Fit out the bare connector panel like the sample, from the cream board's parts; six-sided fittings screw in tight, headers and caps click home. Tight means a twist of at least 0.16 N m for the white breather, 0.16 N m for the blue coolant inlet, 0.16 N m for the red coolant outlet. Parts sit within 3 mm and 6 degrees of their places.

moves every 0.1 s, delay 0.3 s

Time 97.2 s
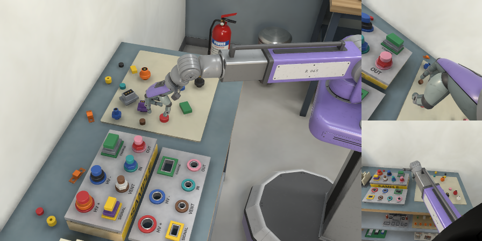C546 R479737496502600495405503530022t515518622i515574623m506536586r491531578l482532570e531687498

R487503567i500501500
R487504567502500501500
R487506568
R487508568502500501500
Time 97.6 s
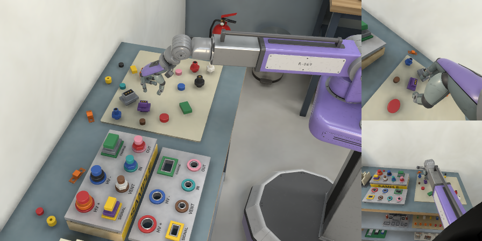C546 R474737521501600496404502529020t515520622i515574623m506536587r491531578l482532570e527688515

R488509566
R489510561502500501500
R490512553
R493514541
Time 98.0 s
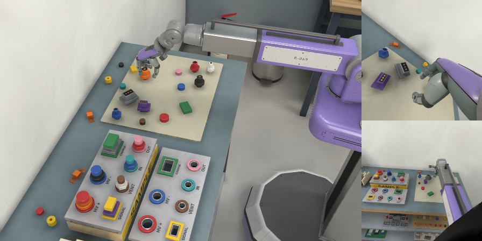C546 R467741552501600498404501529021t515520622i515575623m506536587r491531578l482532570e519692544

R495514531
R498512518502500500500
R500509509
R501505502
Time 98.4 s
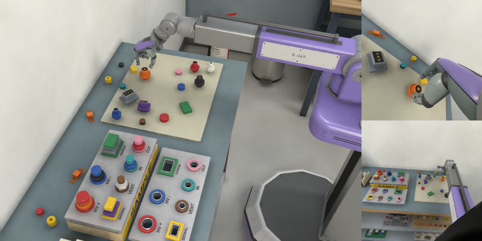C546 R463746569500600499404500529021t515520622i515575623m506536587r491531578l482532570e515695557

hold
hold
R501498500
hold
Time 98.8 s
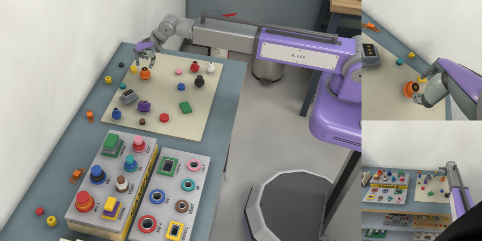C546 R462750573500600500404500529021t515520622i515575623m506536587r491531578l482532570e514699561

hold
hold
R502498500
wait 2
R501499500
hold
R501502500
R501507501
R502512502t500505500i500493500
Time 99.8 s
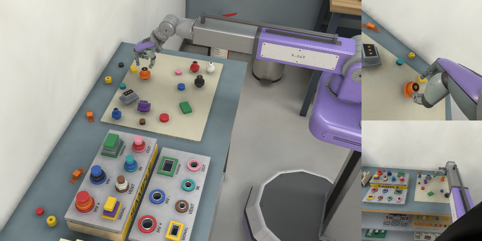C546 R462750573500600501404500529021t515520622i515575623m506536587r491531578l482532570e514699560

R502514502t500506500i500491500
R502512501t500506500
R501508500t500505500
R501505500t500504498i500494499
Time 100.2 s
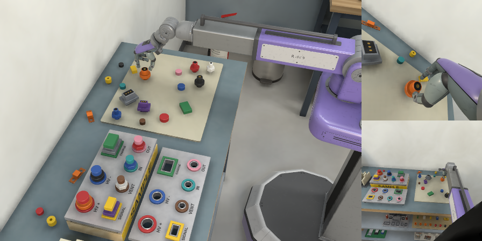C546 R463754573500600501404500529017t515522622i515572623m506536587r491531578l482532570e514702561

Rt501510497i501488498m500499497r500499496l501499498
Rt502516495i503482496m500498496l501499496
Rt502516495m500498496r500499496l502499496
Rt502517495i503482496m500498496r500499496l502500496
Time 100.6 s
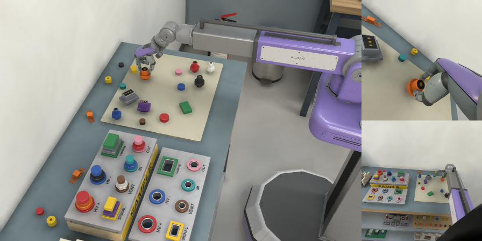C546 R462757573500600501404500529011t515526622i515567623m506536587r491531578l482532570e514705561

R501496500m500498496r500499496l502500496
R501489500m500499496r500499496l501499496
R502480494i502484496m501499496r500499496l501499496
R503474482m501499496r500499496l500499496
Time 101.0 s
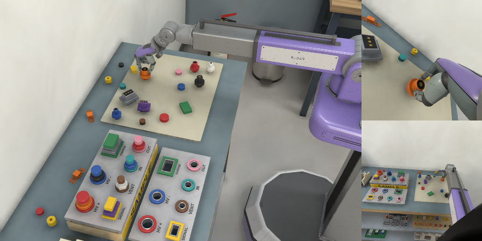C546 R462757573500600501404500529008t515526622i516564623m506534581r492530573l483531564e514705561

R504471466m500499496r500499496
R505470450m500499496r500499496l500500498
R505471439
R506473433499499500500m500500497r500500497l500501499
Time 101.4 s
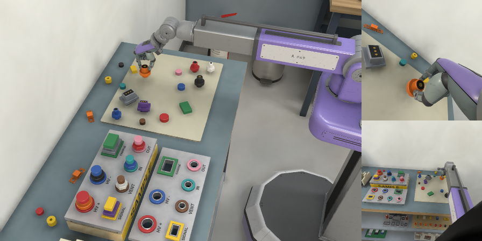C546 R463749568500600501404500529008t515525622i516564623m507532576r492529569l483530559e515700558

R506477432
R506479431
R507481430m500500498r500501498
R507482431500499500500
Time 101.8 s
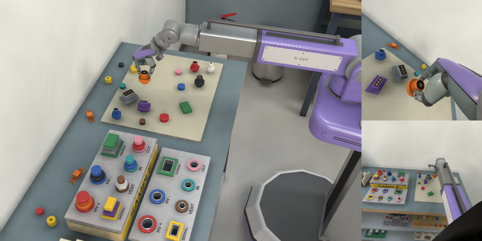C546 R465738543500600500404500528008t515525622i516564623m507532572r492528566l483531557e517690538

R506483430
R506485431
R506487431499499500500
R507489430
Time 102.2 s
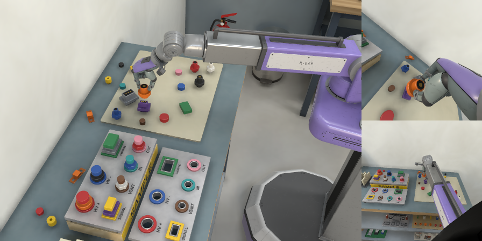C546 R467731513500600501404500528008t515525622i516564623m507532570r492529565l483531557e520684513

R506490430
R506491429499499500500
R506492430
R506494429
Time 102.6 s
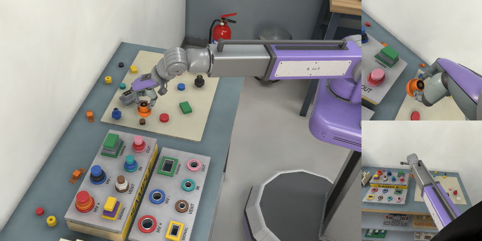C546 R470726484500600501404500527008t515525622i516564623m507532570r492529565l483531557e522679488

R506497428
R506499429500499500500
R507502430
R507506430499499500500
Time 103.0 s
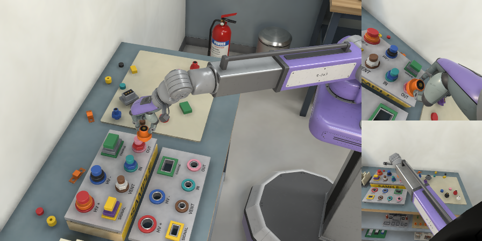C546 R472724454500600501404500526008t515525622i516564623m507532570r492529565l483531557e523677463

R506512431
R506518431499499500500
R505525439
R504532450
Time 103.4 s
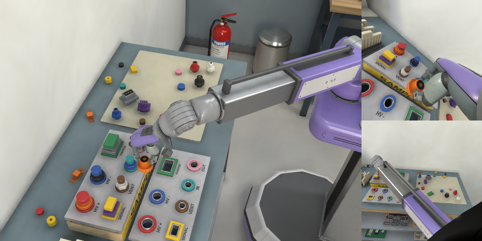C546 R475726424500600501403500526008t515525622i516564623m507532570r492529565l483531557e524678437

R503536465
R503534480
R502527492
R501519497t503518494r500500498
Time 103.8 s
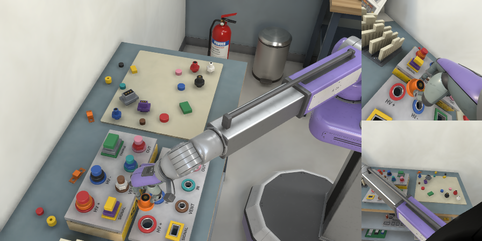C546 R476738400500600501403500525008t515525622i516564623m507532570r492529565l483531557e524687414

R501509500
R501503501
hold
hold
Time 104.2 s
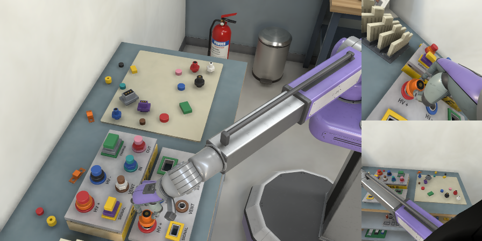C546 R477748396500600500403500525008t516525622i516564623m507532570r492529564l483531557e524697409

hold
hold
R500499501
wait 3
R500499502
R500501503500499499500
R500502502
R500503501
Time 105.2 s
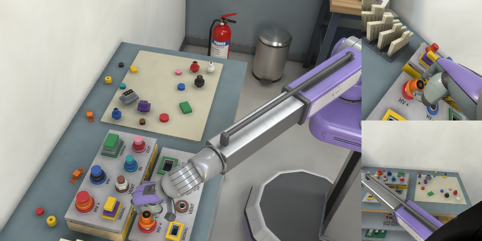C546 R477749396500600500403500525008t516525622i516564623m507532570r492529564l483531557e524698409

R500504501
R501504501
R501503501
R501503501t501518494
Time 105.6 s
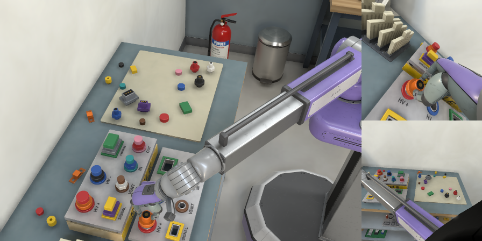C546 R476751396501600500403501524008t516525622i516564623m507532570r492529564l483531557e523700410

R501504501
R501504501
R501503501
hold
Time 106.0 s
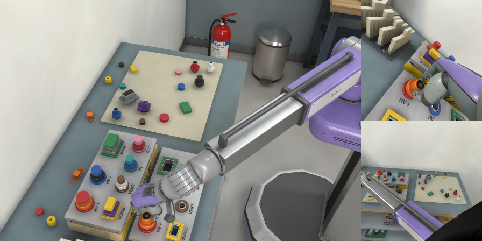C546 R476752396501600500403501524008t516525622i516564623m507532570r492529564l483531557e523701410

hold
R500504501
R500508501
R501512501
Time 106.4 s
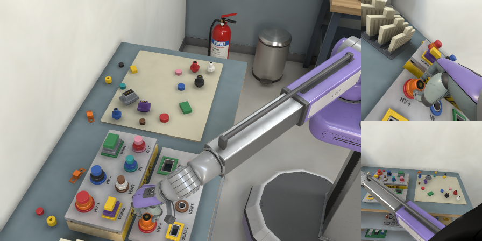C546 R476754396501600500403501524008t516525622i516564623m507532570r492529564l483531557e524702410

R501515500
R500513500
R500511501t501513497i502487497
R500502501t500504499i500495499r500500499
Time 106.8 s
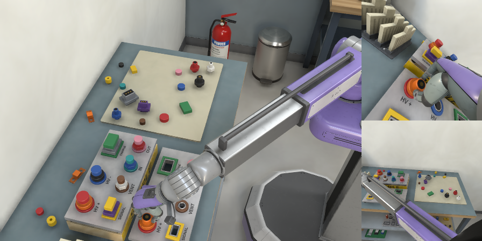C546 R477755396501600500403501524008t516525621i516564623m507532570r492529564l483531557e523704409

R500494501t500499501i500499500r500500501
R500492501i500499500r499500500
Rt501500500i500501500r500500499
Rt501500499r500500499
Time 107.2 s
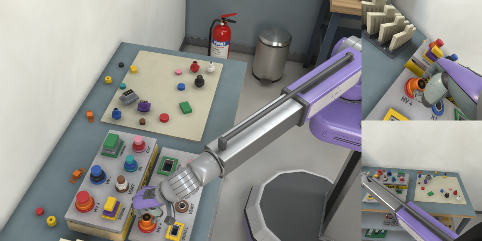C546 R476755396502600500403501524009t516525621i516565623m507532570r492529564l483531557e523704409

Rt500498499i500503500
Rt500494500i500508500m500500503r500500503l500500503
Ri499508500m500501507r499501507l500500505
Rt499497501m500500509r499501505l500501509
